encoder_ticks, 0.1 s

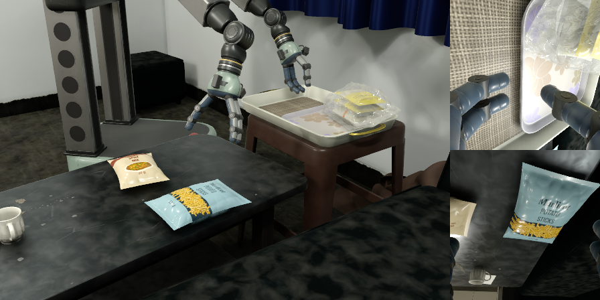R joints 41 65 258 -32 -60 0, 466 -677 584, -20 -44 -88, 90 -43 1, 126, tips 0 -75 146, 12 74 147, -12 74 147. L joints -31 62 246 21 -25 148, 662 -239 584, 44 -44 -78, 54 -57 62, 30, tips 0 24 145, 12 -23 146, -12 -23 146. Torso joints 581. Camera 739 -1762 1020, -20 89 -40, 98 21 -2
2511,2782,258,1682,1366,2047,126,0,-75,146,12,74,147,-12,74,147,1697,2750,246,2287,1758,3735,30,0,24,145,12,-23,146,-12,-23,146,581

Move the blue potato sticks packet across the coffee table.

2510,2780,270,1666,1364,2111,126,0,-75,146,12,74,147,-12,74,147,1691,2746,250,2285,1778,3760,31,0,24,145,12,-23,146,-12,-23,146,581
